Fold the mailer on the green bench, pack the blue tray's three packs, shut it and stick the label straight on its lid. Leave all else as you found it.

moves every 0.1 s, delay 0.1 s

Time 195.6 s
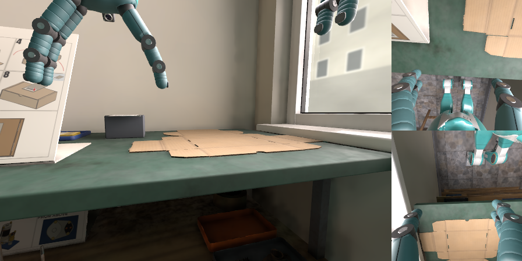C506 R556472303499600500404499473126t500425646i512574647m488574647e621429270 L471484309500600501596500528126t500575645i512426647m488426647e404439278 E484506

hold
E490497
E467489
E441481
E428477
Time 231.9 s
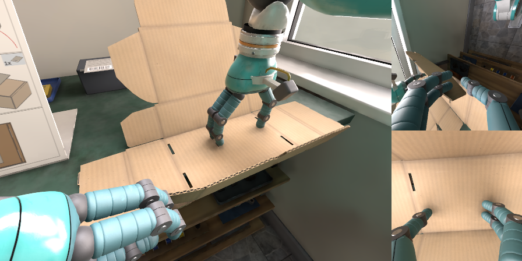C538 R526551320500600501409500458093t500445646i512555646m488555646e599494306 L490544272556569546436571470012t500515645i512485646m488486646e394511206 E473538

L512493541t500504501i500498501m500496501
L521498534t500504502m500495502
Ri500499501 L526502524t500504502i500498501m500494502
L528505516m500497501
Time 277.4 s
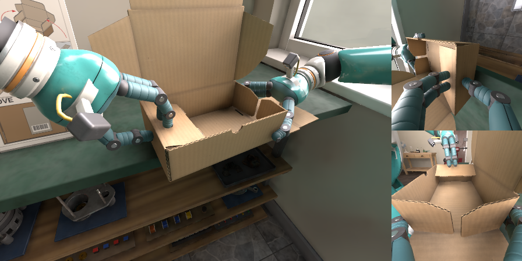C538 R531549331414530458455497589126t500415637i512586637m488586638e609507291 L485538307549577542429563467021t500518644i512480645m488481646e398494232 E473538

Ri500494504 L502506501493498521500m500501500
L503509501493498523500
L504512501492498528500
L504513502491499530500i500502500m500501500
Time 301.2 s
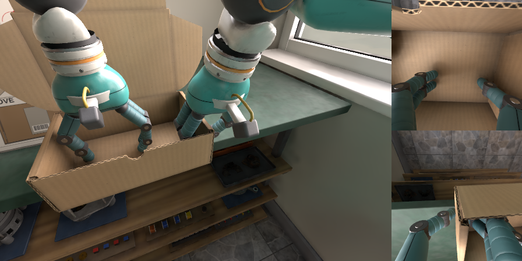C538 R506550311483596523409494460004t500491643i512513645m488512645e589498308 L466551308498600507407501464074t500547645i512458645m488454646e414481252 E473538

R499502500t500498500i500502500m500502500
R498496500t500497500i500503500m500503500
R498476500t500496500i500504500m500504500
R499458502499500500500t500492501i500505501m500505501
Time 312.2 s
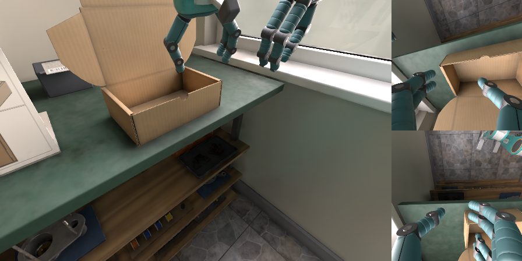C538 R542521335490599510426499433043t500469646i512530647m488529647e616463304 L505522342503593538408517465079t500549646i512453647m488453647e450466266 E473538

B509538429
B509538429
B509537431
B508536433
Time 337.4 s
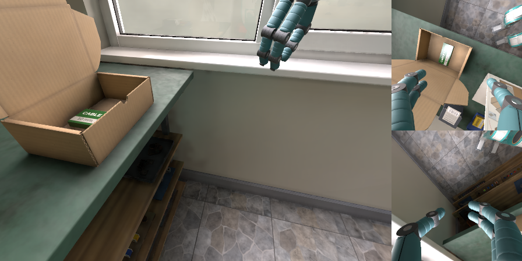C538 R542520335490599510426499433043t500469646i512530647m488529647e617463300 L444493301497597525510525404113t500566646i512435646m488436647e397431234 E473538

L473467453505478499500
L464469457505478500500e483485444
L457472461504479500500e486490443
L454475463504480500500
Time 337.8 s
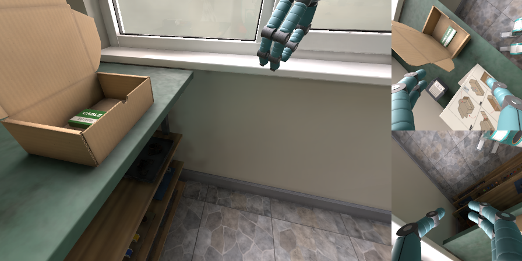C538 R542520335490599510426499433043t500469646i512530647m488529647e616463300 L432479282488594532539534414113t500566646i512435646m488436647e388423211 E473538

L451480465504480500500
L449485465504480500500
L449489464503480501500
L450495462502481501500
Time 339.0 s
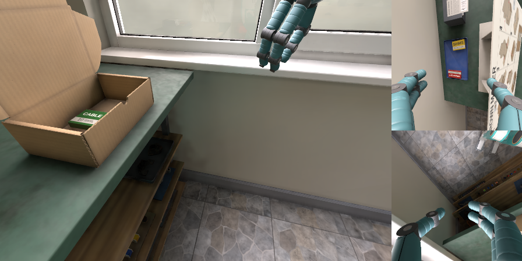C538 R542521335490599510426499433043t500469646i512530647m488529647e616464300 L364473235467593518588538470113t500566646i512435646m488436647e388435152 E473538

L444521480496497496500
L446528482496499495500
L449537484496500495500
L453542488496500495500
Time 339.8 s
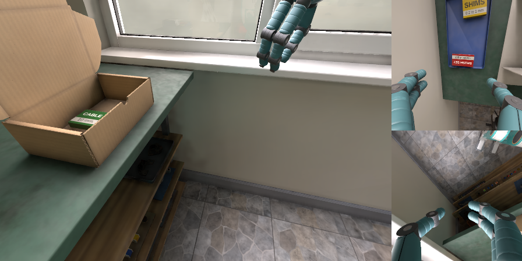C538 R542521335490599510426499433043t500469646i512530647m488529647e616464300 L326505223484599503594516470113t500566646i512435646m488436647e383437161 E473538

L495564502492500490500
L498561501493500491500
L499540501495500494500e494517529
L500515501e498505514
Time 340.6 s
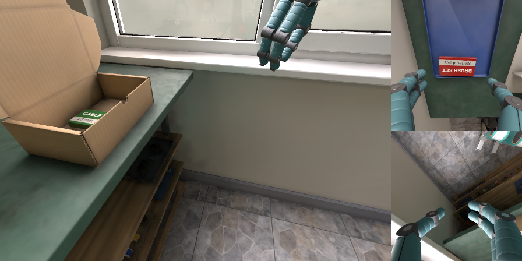C538 R542521335490599510426499433043t500469646i512530647m488529647e616463300 L324533224498600492595499470114t500566646i512435646m488435647e377446183 E473538

L505532498509500505500i500497500
L503533499506500503500t500501500
L501528500503500502500
L501519500t500498500i500502500m500502500
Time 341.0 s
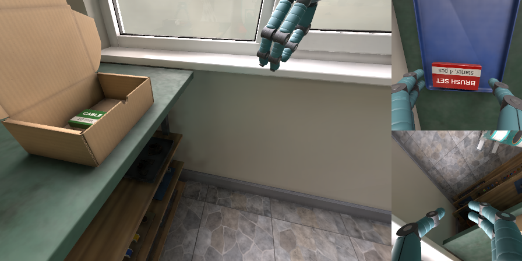C538 R542521335490599510426499433043t500469646i512530647m488529647e616463301 L326547223493600502595508471121t500569646i512432646m488431647e377448178 E473538

L501509499t500495501i500503501m500502501
L502504499t500491502i500506502m500505501
L502504499500500500500t500488502i500507502m500507502
L502505499500500499500
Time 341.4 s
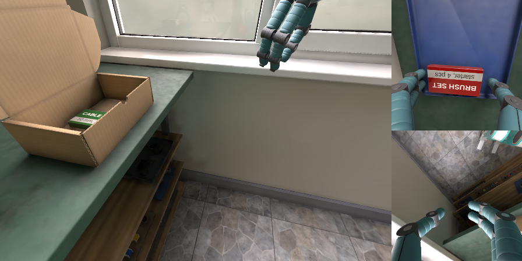C538 R542521335490599510426499433043t500469646i512530647m488529647e616463300 L326549223492600503595508471117t500567646i512435647m488432647e376450179 E473538

L502506499499500498500i500504501
L502507499498500496500m500508502
L501505499498501495500t500494501i500503500
L502503499498501494500t500496501m500510502
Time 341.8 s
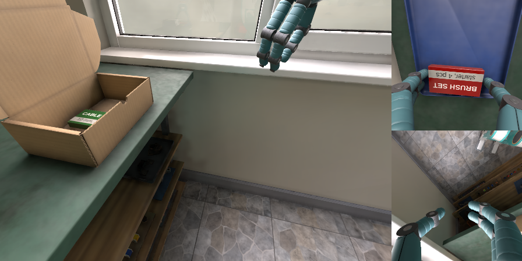C538 R542521335490599510426499433043t500469646i512530647m488529647e616464300 L326549223494600502596506471106t500558647i512440649m488431646e376451179 E473538

Lt500497500i500502500
Lt500497500i500502500m500511502
L502504499499500496500i500503500m500512503
L502503499t500497500i500504500
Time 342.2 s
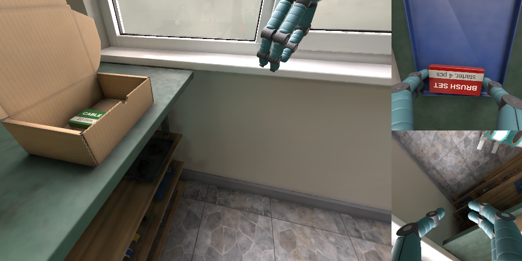C538 R542521335490599510426499433043t500469646i512530647m488529647e616463300 L326549223496600501595504471103t500556647i512441648m488431645e376451180 E473538

L502495499m500513503
L502483499t500497500
L500464500i500505500m500507501
L501456500t500496500
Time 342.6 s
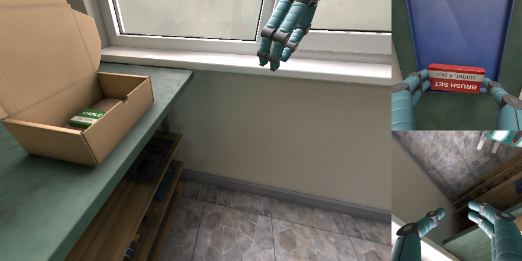C538 R542520335490599510426499433043t500469646i512530647m488529647e617463300 L327544223499600501596501470096t500555647i512442648m488442648e377450179 E473538

L501469500m500503500
Lt500494500i500506500m500503500
Li500507501m500503500
Lt500494500m500503500
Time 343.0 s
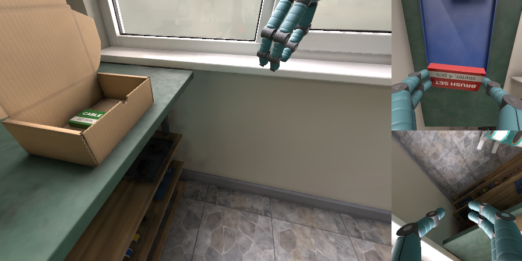C538 R542521335490599510426499433043t500469646i512530647m488529647e616463300 L327533223500600501596500471094t500555647i512442647m488445648e378445175 E473538

Lt500494500i500509501m500503500
Lt500494500
L501504502496500501500t500493500i500510501e499499509
L502512506490499504500i500511500e498500521
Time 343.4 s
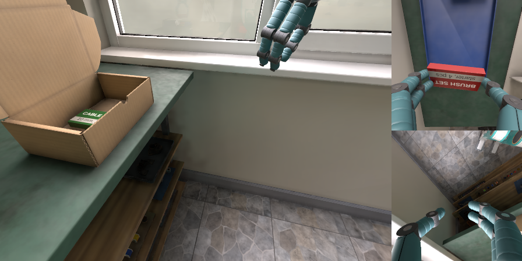C538 R542520335490599510426499433043t500469646i512530647m488529647e616463300 L327534223500600500596500471092t500554646i512442647m488447648e378446175 E473538

L503517509485498506500e497505530
L504519509483498507500
L504519508483499507500
L504518508484499507500t500492500i500511501m500502499
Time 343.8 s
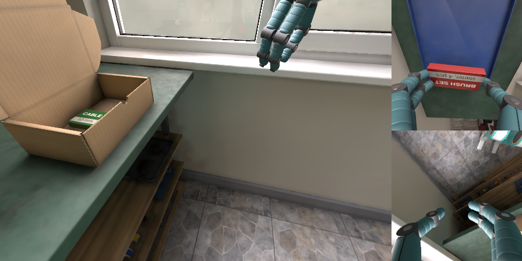C538 R542521335490599510426499433043t500469646i512530647m488529647e616463300 L329541226492597478596502473092t500554646i512442647m488448648e377448186 E473538

L503517506487499506500
L502515504
L501511500t500496500i500506500m500499500
L500505499t500501500i500501500m500499501
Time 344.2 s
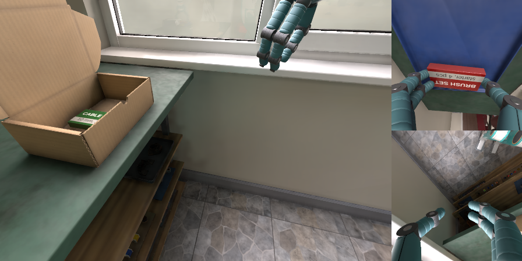C538 R542521335490599510426499433043t500469646i512530647m488529647e616464300 L330548227486592464596505473091t500554646i512442647m488449647e377453198 E473538

Lt500502500i500499500m500497501
Lt500503500i500497500m500496500
Lt500504500i500496500m500495500
Lt500508500i500493500m500490500
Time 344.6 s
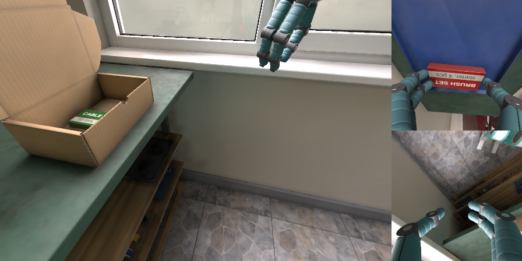C538 R542521335490599510426499433043t500469646i512530647m488529647e616464300 L330548227486592464596505473096t500556646i512440646m488447648e377454199 E473538

Lt500508500i500495500m500488499
Li500498500m500492499
hold
hold
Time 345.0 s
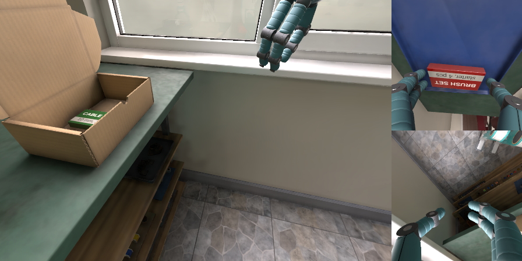C538 R542521335490599510426499433043t500469646i512530647m488529647e616464300 L330548227486592465596505473112t500565646i512435646m488436647e377454199 E473538

hold
hold
L499501499505500498500
L498503497513501494500
L498504495520503491500
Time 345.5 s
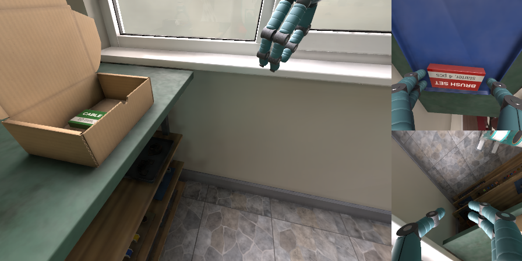C538 R542521335490599510426499433043t500469646i512530647m488529647e616464300 L329549227487593467596504473113t500565646i512435646m488435647e377454197 E473538

L497504495522503490500
L497503496518502492500t500491499i500509500m500507499
Lt500487499i500513500m500511499
L500501500i500513500m500511499
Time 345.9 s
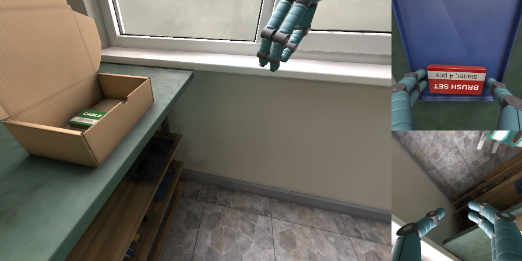C538 R542521335490599510426499433043t500469646i512530647m488529647e616464300 L328550226498600495595500470110t500563646i512436646m488437647e376453185 E473538

Lt500494500i500506501m500501500
Lt500504501i500502501m500502501
Lt500500501i500505501m500505501
Lt500496501i500508501m500509501
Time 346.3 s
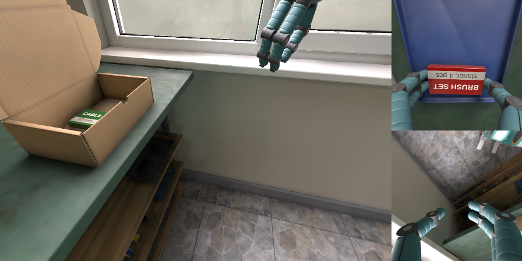C538 R542521335490599510426499433043t500469646i512530647m488529647e616464300 L328550226499600497595500470098t500557645i512442646m488442646e376453184 E473538

Lt500494501i500509501
Lt500491501i500511501m500509501
Li500510501
hold
Lt500491500m500509500
hold
L501496500
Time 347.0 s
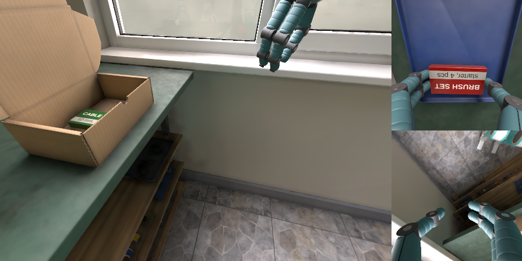C538 R542521335490599510426499433043t500469646i512530647m488529647e616464300 L328550226498600497595501470095t500557646i512445646m488446647e376453184 E473538

L501487500
L499472500
L499458500
L500461500
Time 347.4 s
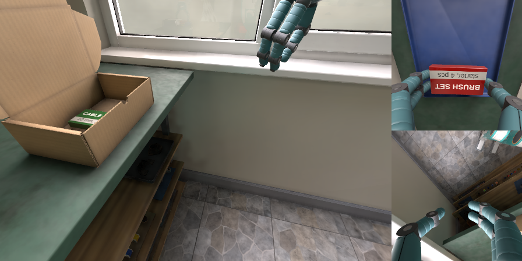C538 R542521335490599510426499433043t500469646i512530647m488529647e617463300 L328544226499600496595500470094t500558645i512446647m488447646e376450182 E473538

L501480500
L500496500
hold
hold
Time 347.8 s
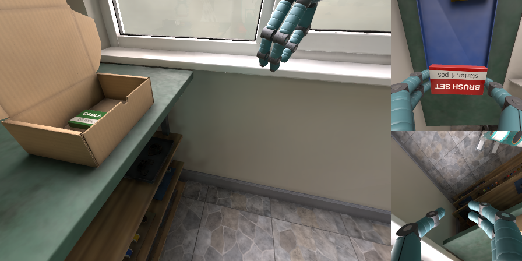C538 R542521335490599510426499433043t500469646i512530647m488529647e616464300 L329534226499600496595500470094t500558645i512446647m488447646e377447178 E473538

hold
L501473500502500504500
L503445500505501509500
L504432499506500511500
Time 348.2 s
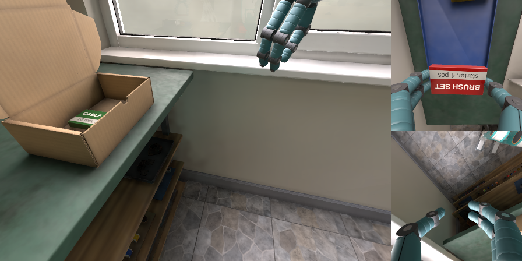C538 R542521335490599510426499433043t500469646i512530647m488529647e617463300 L329530226497600497595502470094t500558645i512446647m488447646e378445176 E473538

L507435498505500511500
L512437501506500511500
L518439504506501510500
L529444508505501508500
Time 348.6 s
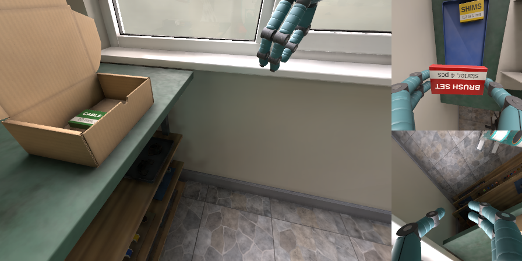C538 R542521335490599510426499433043t500469646i512530647m488529647e616464300 L331502226480598506593521471094t500558645i512446647m488447646e384437160 E473538

L539451512505500506500
L547459516505500506500
L551465519504501505500e501501497
L554474523504503504500
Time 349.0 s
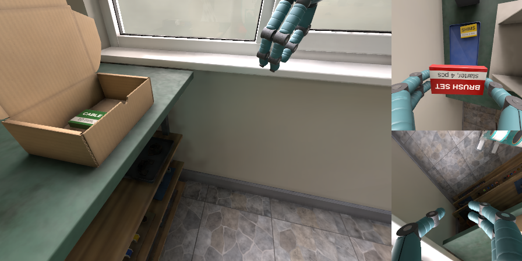C538 R542521335490599510426499433043t500469646i512530647m488529647e616464300 L347480231469594514590533472094t500558645i512446647m488447646e388435152 E473538

L557483527504507504500
L558490529503512502500
L556494532501515500500
L555496535501517499500
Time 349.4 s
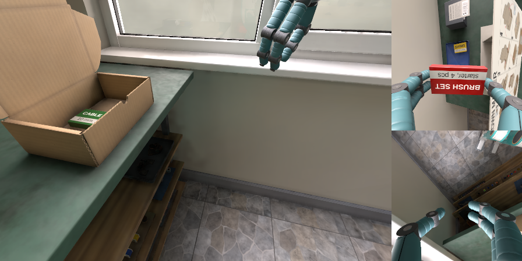C538 R542520335490599510426499433043t500469646i512530647m488529647e616463300 L371471241465591523585541466094t500558645i512446647m488447646e386434155 E473538

L554498536501517499500
L553498537501517500500e495485539
L552499538501517500500t500490501i500506500e497484543
L553502538499519499500e500484548
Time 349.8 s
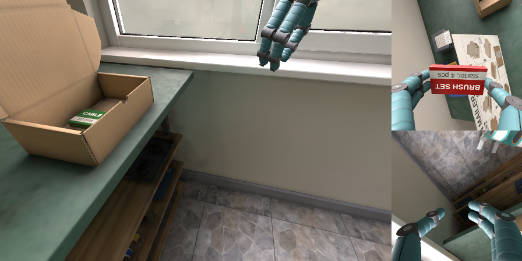C538 R542521335490599510426499433043t500469646i512530647m488529647e616463300 L395470257472591531574541446094t500558645i512446647m488447646e383429170 E473538

L553507537496521499500
L551511536496521500500
L551518535495521500500
L549523535495521499500e512498557
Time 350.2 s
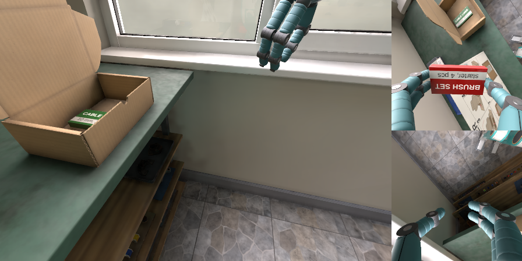C538 R542521335490599510426500433043t500469646i512530647m488529647e616463300 L418472273482592534555539426094t500558645i512446646m488447646e384424193 E473538

L547526536495521499500e515502556
L541530539495521500500e516509555
L534534543495522500500e518516554
L524538547493522500500e519522552
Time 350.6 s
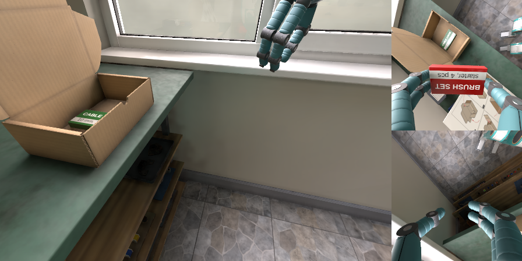C538 R542521335490599510426500433043t500469646i512530647m488529647e616464300 L438484289492595531528532409094t500558645i512446646m488447646e390425218 E473538

L515539550492521500500e522526549
L510541550492519501500
L508542549492518502500
L507547546491517502500
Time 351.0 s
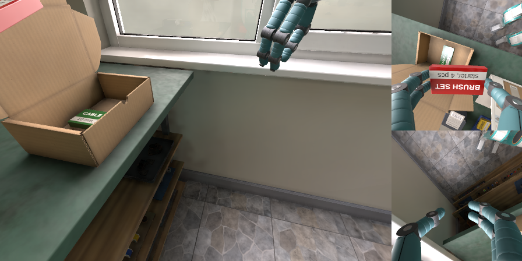C538 R542520335490599510426500433043t500469646i512530647m488529647e616463300 L447500309499598520499520402094t500558645i512446646m488447646e400435240 E473538

L505548544491516502500
L500545538492510503500
L496542531493504505500
L495543523495501506500
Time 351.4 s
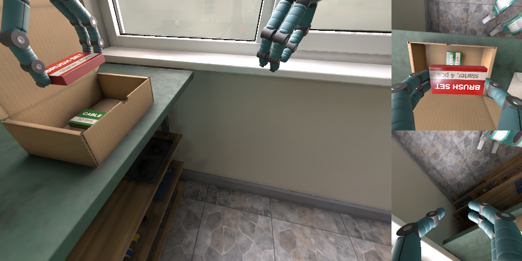C538 R542521335490599510426499433043t500469646i512530647m488529647e616464300 L450520327499600506477506403094t500558645i512446646m488447646e417452257 E473538

L495553512e528533512
L495554504e515531504
L495538500e506521501
L497518500t500494501i500504500m500504500e502510500
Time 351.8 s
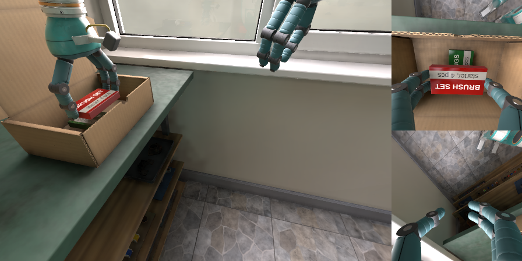C538 R542521335490599510426499433043t500469646i512530647m488529647e616464300 L448542334494600501476500403094t500558645i512446646m488447646e431466263 E473538

L499506500t500499500i500501500m500501500
Lt500501500i500499500m500499500
Lt500502500i500497500m500498500
Lt500503500i500496500m500496500
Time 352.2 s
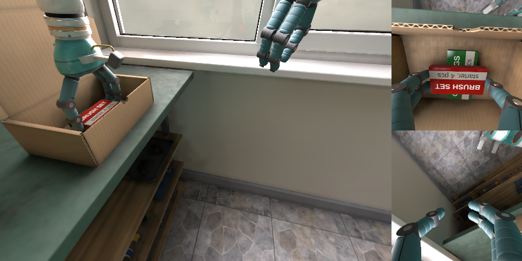C538 R542521335490599510426499433043t500469646i512530647m488529647e616464300 L448547334494600502476500403097t500559645i512445646m488446646e431469263 E473538

Lt500506500i500493500m500493500
Lt500506500i500493500m500492500
Lt500503500
hold
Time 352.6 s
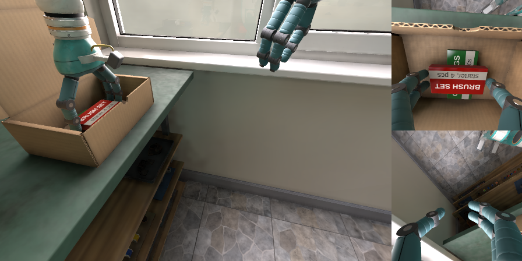C538 R542521335490599510426499433043t500469646i512530647m488529647e616464300 L447547334494600502476500403109t500565645i512439646m488439647e431469263 E473538

hold
hold
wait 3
L500473499500499500500
L501447496t500494500i500505500m500505500
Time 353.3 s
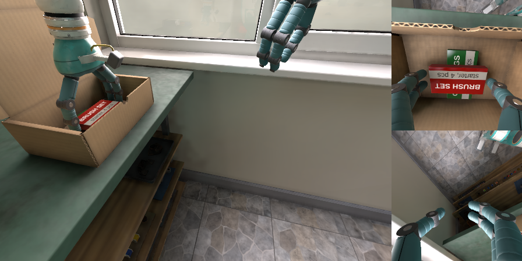C538 R542521335490599510426499433043t500469646i512530647m488529647e616464300 L447546333494600502476500403112t500566645i512437646m488436646e431469263 E473538

L503438488503500498500t500493500i500506500
L506446478505500495500m500505500e461459480
L502448469507494495500i500503500m500504500
L497449461508488496500
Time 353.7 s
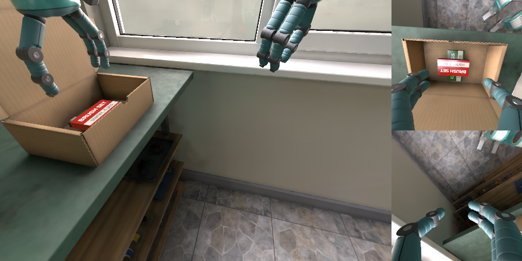C538 R542521335490599510426499433043t500469646i512530647m488529647e616464300 L449521327497600508478507403100t500559645i512442646m488441646e419453258 E473538

L494452455509484497500t500502500i500502500
L492455452509482497500t500497501i500505501m500504501
L491457451509481497500t500499500i500501500m500500501e469466454
L489458451509480498500i500499500m500499500
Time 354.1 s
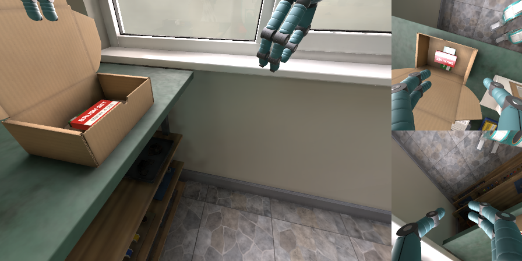C538 R542521335490599510426499433043t500469646i512530647m488529647e616464300 L446500308498598521502521402097t500558646i512445647m488445647e401438241 E473538

L483458457508476497500i500498500
L474458466507472496500
L463461475507470496500
L453465481507471497500
